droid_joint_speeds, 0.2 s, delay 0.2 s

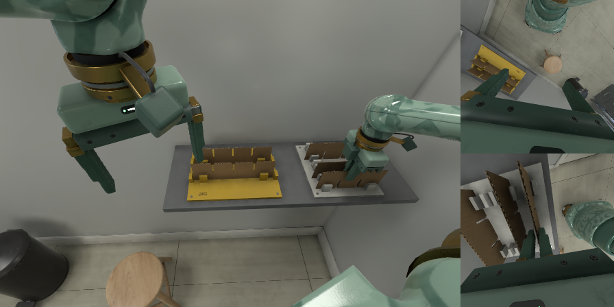R joints 113 96 -125 110 107 -87 -25, 325 -507 70, -1 0 -100, -92 40 1, 10. L joints 126 9 -92 103 152 -105 125, 348 -27 327, 0 0 -100, 0 100 0, 110. Torso joints 347. Base. Camera 135 -36 545, 63 -31 -72, -44 -90 0

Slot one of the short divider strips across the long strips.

[0.00, 0.01, 0.01, 0.01, 0.00, -0.01, 0.01, 1.00, 0.01, 0.00, 0.00, 0.01, 0.00, 0.00, 0.01, 0.00, 0.000, 0.000, 0.000, 0.00]
